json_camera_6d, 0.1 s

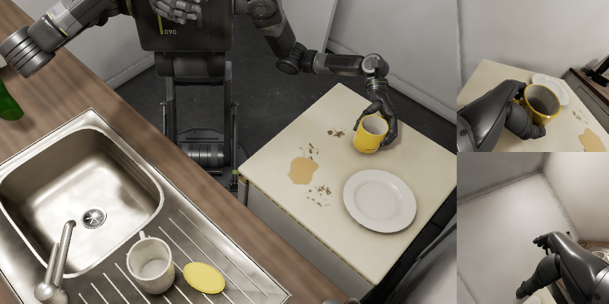R -57 -325 844, 97 26 2, -13 54 -83, 96, tips 15 -12 123, 21 106 124, 4 106 125, -13 107 122, -28 104 102. L 425 -53 1221, -56 83 0, -77 -52 37, 71, tips 14 -4 125, 21 -90 125, 4 -90 125, -13 -88 122, -28 -86 109. Camera 1896, 0 -58 -82
{"right": {"position": [-0.057, -0.325, 0.844], "rotation": [0.230, -0.798, -0.557, -0.126, 0.544, -0.830], "gripper": 0.096, "thumb": [0.015, -0.012, 0.123], "index": [0.021, 0.106, 0.124], "middle": [0.004, 0.106, 0.125], "ring": [-0.013, 0.107, 0.122], "little": [-0.028, 0.104, 0.102]}, "left": {"position": [0.425, -0.053, 1.221], "rotation": [-0.311, -0.207, -0.927, -0.768, -0.520, 0.374], "gripper": 0.071, "thumb": [0.014, -0.004, 0.125], "index": [0.021, -0.090, 0.125], "middle": [0.004, -0.090, 0.125], "ring": [-0.013, -0.088, 0.122], "little": [-0.028, -0.086, 0.109]}}

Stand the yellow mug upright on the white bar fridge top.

{"right": {"position": [-0.057, -0.325, 0.844], "rotation": [0.229, -0.798, -0.558, -0.126, 0.544, -0.830], "gripper": 0.096, "thumb": [0.015, -0.012, 0.123], "index": [0.021, 0.106, 0.124], "middle": [0.004, 0.106, 0.125], "ring": [-0.013, 0.107, 0.122], "little": [-0.028, 0.104, 0.102]}, "left": {"position": [0.425, -0.048, 1.229], "rotation": [-0.315, -0.204, -0.927, -0.766, -0.522, 0.375], "gripper": 0.056, "thumb": [0.018, -0.048, 0.117], "index": [0.020, -0.064, 0.123], "middle": [0.004, -0.077, 0.124], "ring": [-0.012, -0.082, 0.122], "little": [-0.028, -0.087, 0.109]}}
